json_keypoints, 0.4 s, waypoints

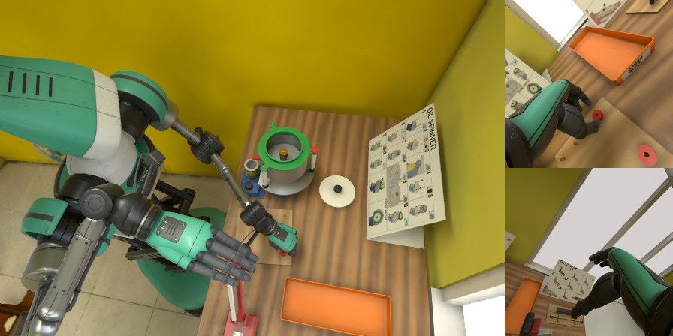R 452 -219 571, 49 -9 -87, 85 -15 50, 96, tips 15 -12 123, 21 106 124, 4 106 125, -13 107 122, -28 104 102. L 528 -51 50, 0 0 -100, -97 23 0, 20, tips 15 -22 124, 15 -71 125, 6 -44 74, -10 -40 66, -21 -39 60. Base. Camera 574 -343 1129, -18 47 -86, 97 22 -8
{"right": {"points": [393.1, -208.1, 674.9, 402.7, -210.2, 542.0, 501.6, -227.5, 600.0], "thumb": [15.0, -12.0, 123.1], "index": [21.1, 105.7, 124.2], "middle": [4.0, 106.3, 125.3], "ring": [-12.5, 106.7, 121.6], "little": [-28.2, 104.4, 102.2]}, "left": {"points": [528.0, -51.7, 170.4, 508.6, -46.9, 50.4, 547.7, -56.0, 50.4], "thumb": [15.5, -22.2, 124.0], "index": [15.3, -71.1, 125.3], "middle": [6.4, -43.6, 73.7], "ring": [-9.8, -40.3, 65.9], "little": [-21.3, -39.2, 59.5]}, "base": [0.0, 0.0, 0.000]}

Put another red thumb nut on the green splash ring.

{"right": {"points": [392.7, -207.7, 675.3, 402.2, -209.8, 542.4, 501.2, -227.1, 600.3]}, "left": {"points": [527.1, -48.8, 144.4, 507.5, -44.9, 24.3, 547.1, -54.5, 24.5], "thumb": [15.6, -22.4, 123.8], "index": [15.3, -71.5, 125.2], "middle": [6.3, -43.7, 74.3], "ring": [-9.9, -40.3, 65.4], "little": [-21.0, -40.1, 58.9]}, "base": [0.0, 0.1, 0.000]}
